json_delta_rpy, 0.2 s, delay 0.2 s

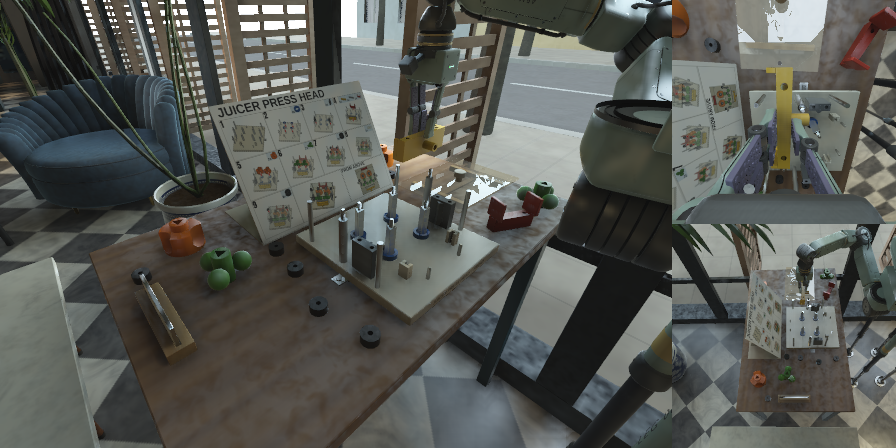R 599 -131 215, 1 -1 -100, -100 0 -1, 17. Base. Camera 200 458 422, 64 -55 -54, -66 -75 -1

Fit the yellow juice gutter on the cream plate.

{"arm": {"position": {"x": -0.8, "y": 1.8, "z": -5.7}, "grip": 0.07}}
